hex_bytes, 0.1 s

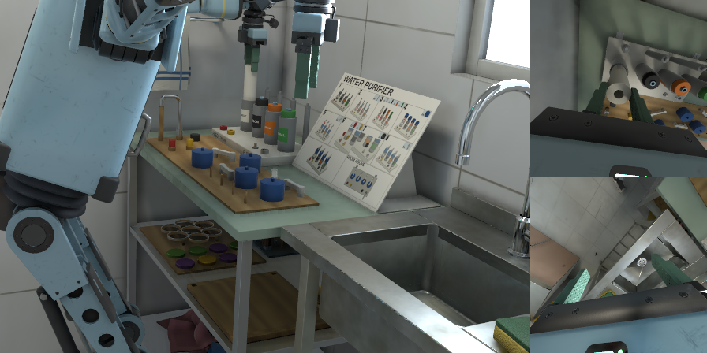R 81 190 1193, -1 100 0, 19 0 98, 110. L -25 308 2250, 1 100 1, 44 1 -90, 39. Base. Camera 543, 2 28 96, 100 -6 0

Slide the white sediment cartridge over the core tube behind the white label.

800800800800800800000800800800800800800FEF800800800
